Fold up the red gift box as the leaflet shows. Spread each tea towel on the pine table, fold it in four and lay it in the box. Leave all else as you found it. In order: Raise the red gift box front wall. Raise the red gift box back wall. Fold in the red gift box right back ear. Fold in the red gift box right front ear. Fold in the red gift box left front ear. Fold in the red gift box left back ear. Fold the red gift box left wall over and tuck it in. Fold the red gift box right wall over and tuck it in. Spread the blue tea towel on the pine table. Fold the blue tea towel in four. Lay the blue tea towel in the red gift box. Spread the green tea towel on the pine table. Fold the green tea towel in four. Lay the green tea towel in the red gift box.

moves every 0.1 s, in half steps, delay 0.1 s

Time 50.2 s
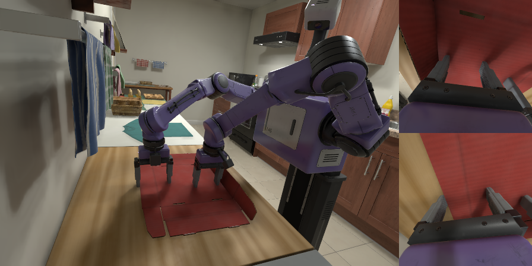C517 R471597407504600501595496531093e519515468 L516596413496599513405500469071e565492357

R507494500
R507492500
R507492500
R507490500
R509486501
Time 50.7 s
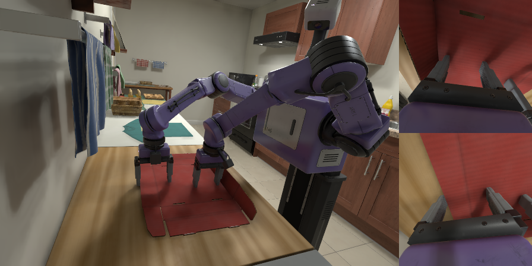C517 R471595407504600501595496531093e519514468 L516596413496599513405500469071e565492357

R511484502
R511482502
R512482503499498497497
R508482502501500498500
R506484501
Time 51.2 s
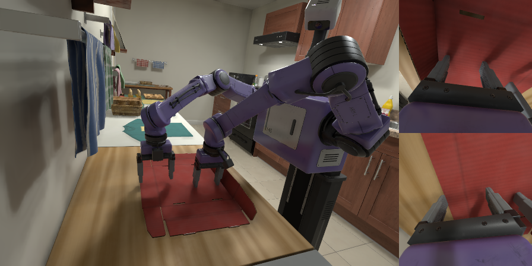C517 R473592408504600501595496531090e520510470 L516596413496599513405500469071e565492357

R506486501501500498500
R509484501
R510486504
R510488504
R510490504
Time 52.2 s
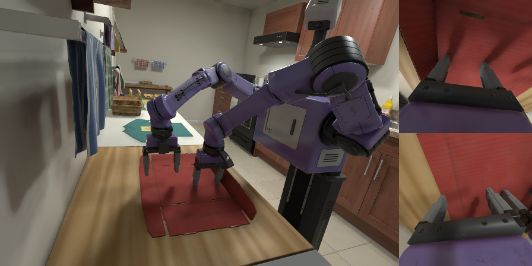C517 R477587409505600501595495531090e521504472 L516596413496599513405500469071e565492357

R490504496
R485506493
R477512491
R472514488500502500500
R471520487
R472524488
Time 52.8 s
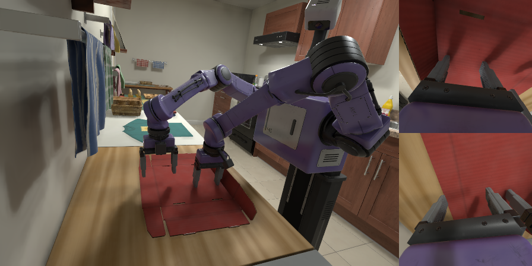C517 R474588407505600502595495531090e520510469 L516596413496599513405500469071e565492357

R477528488
R481530493499502502500
R487530494
R490528496
R495524497
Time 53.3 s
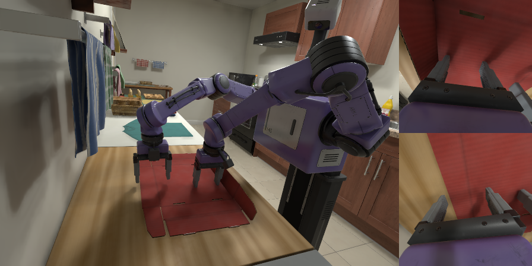C517 R470593406504600501595496530090e520517467 L516596413496599513405500469071e565492357

R497522498
R498518499
R500514500
R502510501
R505506503
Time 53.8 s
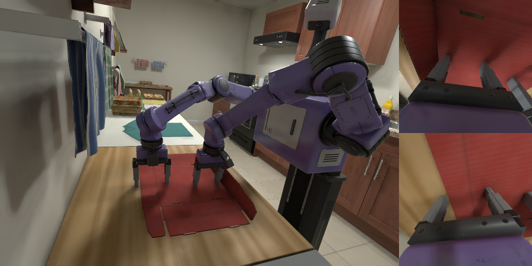C517 R470597406504600501595496530090e520518466 L516596413496599513405500469071e565492357

R510506504
R511504505
R512504503
R511504502
hold
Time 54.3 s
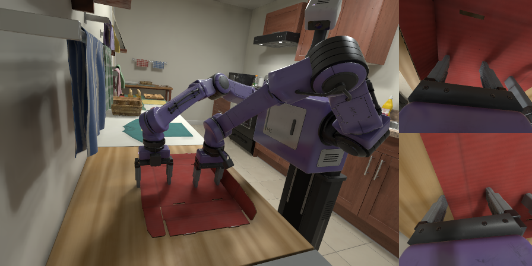C517 R472597406503600500595497530091e520515467 L516596413496599513405500469071e565492357

R508504502
hold
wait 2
R509504501
R511502502
hold
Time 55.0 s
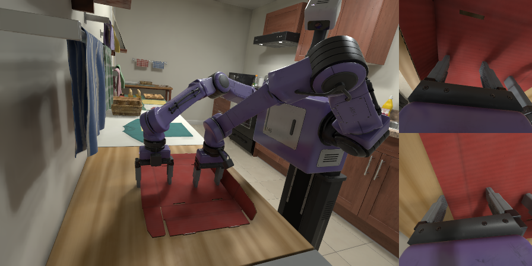C517 R472597406503600500596497529092e520514468 L516596413496599513405500469071e565492357

R511500502
R498500499500500500500 L499500502500500500500
hold
hold
hold
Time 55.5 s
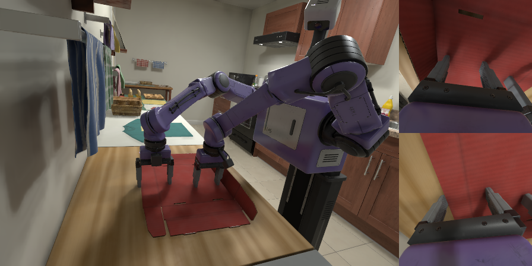C517 R472597406503600500596497529090e520514468 L516596413496599513405500469071e565492357

hold
R500502500502500497500 L500504500
R500502500502500492500 L500506500
R500504500 L500510500
R502508501 L500512500
R503510502
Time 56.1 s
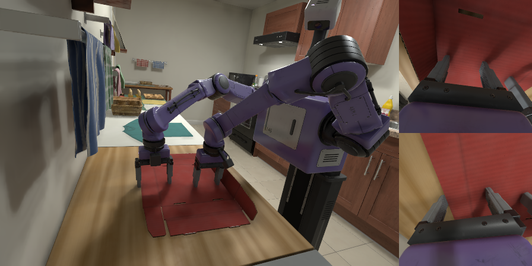C517 R472597406505600501596494529090e520516467 L516596413496599513405500469071e565492357

R506510501
R508510502
R510510504
R510508504
R510506504
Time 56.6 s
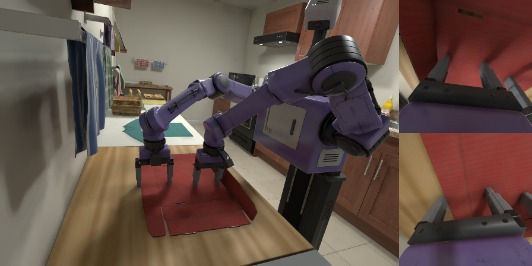C517 R472597406504600501596496529091e520515468 L516596413496599513405500469071e565492357

R510502504
R510500504
R510496504
R508494502
R507492500
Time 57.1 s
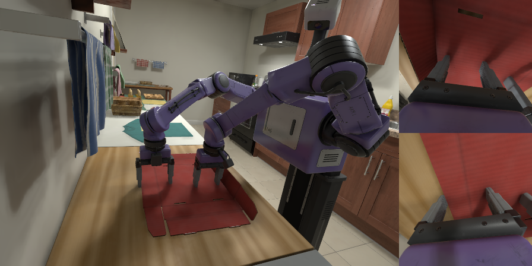C517 R473596407505600501596495529091e520514468 L517596413496599513405500469071e565492357

R507492500502500497500
R507490500
R507490500 L498512499
R509488501
R509486501
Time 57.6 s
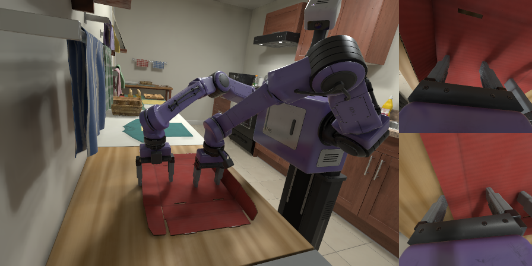C517 R473595407505600502596495529091e520513468 L517596413496599513405500469071e565492357

hold
hold
R500500500500500500500 L500500500500500500500
hold
hold
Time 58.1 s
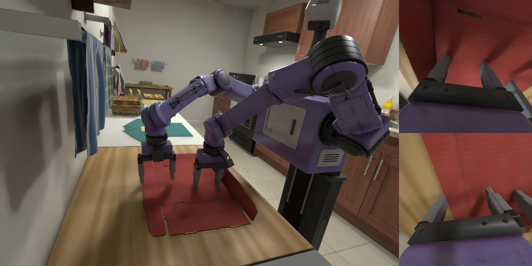C517 R474593407505600502596494529090e520512468 L517596413496599513405500470071e565492357

hold
hold
hold
R497500498 L498494503497500498500
R494502494 L498490508492502498500
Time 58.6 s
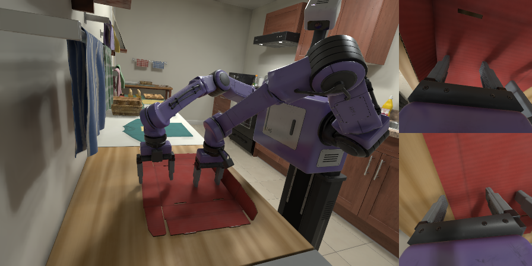C517 R473593407505600502596494529090e520512468 L517596413496599513405500470071e565491358

R493504493 L495490516486504496500
R493506493 L494496522483504497500
R493510496501502498500 L493500526484504495500
R495512497 L493504524486502496500
R498514499 L495508516
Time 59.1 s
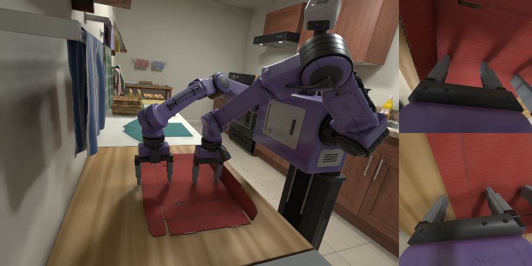C517 R472594406506600502596494528090e520516466 L515595416499600503404500472071e562490366

R501514498 L498512508
R503512499 L499514502
R502510501 L500514500
L500510500
hold
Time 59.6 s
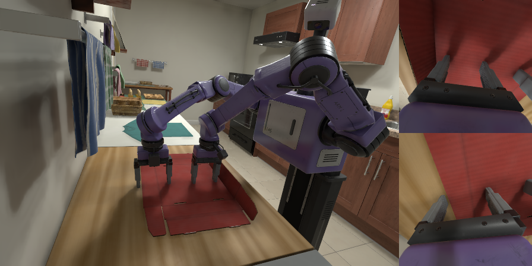C517 R472597406506600502596494528090e520517466 L515597418500600500404500472071e560491369

L500510500500502500500
hold
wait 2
R503506502499500497500
R508508502
R511508505
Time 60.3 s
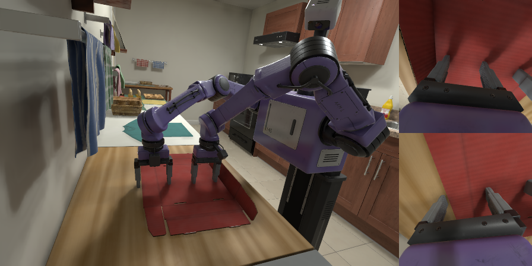C517 R472597406505600501596495528090e520516466 L515597418500600500404500472071e560491369

R514508504
R514508504
R514508504
R511506505
R510504504
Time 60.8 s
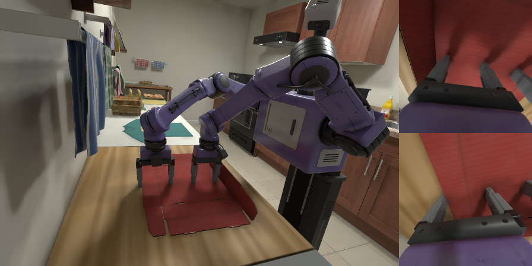C517 R473597406504600501596496528091e520514467 L515597418500600500404500472071e560491369

R510500504
R508498502
R506496501 L500510500
R504494500 L500510500500500500500
R504492500
